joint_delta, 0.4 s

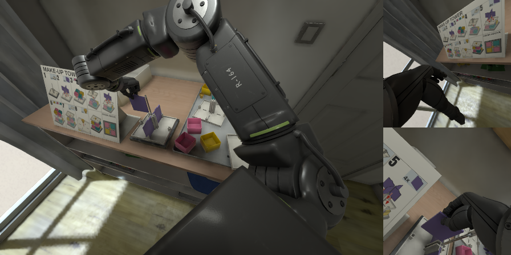R joints 123 9 -132 81 86 -81 116, 623 -129 207, 11 -11 -99, 61 -78 16, 0, tips 12 34 104, 20 44 105, 5 45 105, -8 36 47, -18 35 43. L joints -24 127 30 118 88 -50 57, 503 265 247, 0 0 -100, -100 0 0, 81, tips 13 10 103, 18 -89 104, 3 -90 105, -11 -90 102, -24 -88 86. Torso joints 699. Base. Head -38 49. Camera 115 -47 526, 52 -40 -76, -61 -79 0

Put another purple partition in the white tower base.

R499464463479532506510500t506540472i494477485m498480485r500500500l500500500 L500500500500501500500500 B500500500 E500500
